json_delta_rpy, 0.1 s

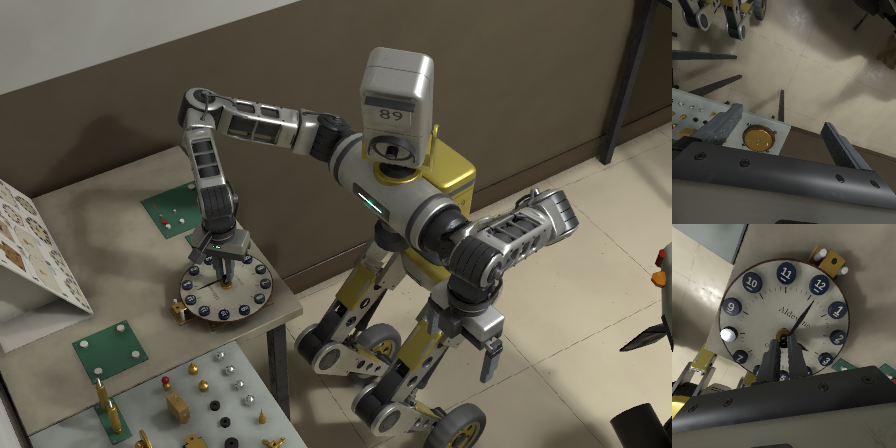R 414 -115 71, 0 0 -100, 62 -78 0, 12. L 325 466 334, 0 0 -100, 0 100 0, 110. Base. Camera 1021 1009 1469, -45 -55 -70, -78 62 1

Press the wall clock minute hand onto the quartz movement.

{"right": {"position": {"x": -0.1, "y": 0.2, "z": -3.0}, "grip": 0.00}}
